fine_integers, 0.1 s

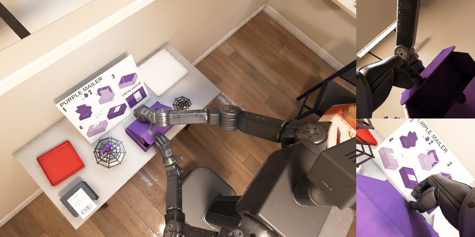R 662 21 127, 14 2 -99, 98 12 14, 14, tips 12 27 104, 18 53 105, 3 54 105, -11 54 102, -23 56 92. L 522 32 158, 94 -22 -25, -18 29 -94, 0, tips 11 -40 102, 18 -43 106, 4 -45 106, -10 -42 102, -23 -44 92. Base. Camera 383 293 1194, 11 -35 -93, -76 -64 15
66190,2095,12738,20155,22798,1586,1415,1247,2674,10403,1794,5318,10544,299,5380,10494,-1081,5360,10239,-2327,5566,9198,52202,3225,15788,-10213,16786,-10733,0,1075,-4030,10232,1833,-4275,10564,354,-4473,10614,-1023,-4177,10186,-2317,-4361,9195,0,0,0

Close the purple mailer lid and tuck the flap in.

66170,2013,12450,20228,22733,1561,1663,1247,2374,10503,1797,5320,10543,301,5382,10491,-1085,5372,10244,-2336,5577,9200,53355,3111,14891,-10318,16961,-10619,0,1278,-3939,10325,1736,-3957,10458,316,-4166,10478,-1024,-4171,10187,-2307,-4430,9196,15,-9,-3
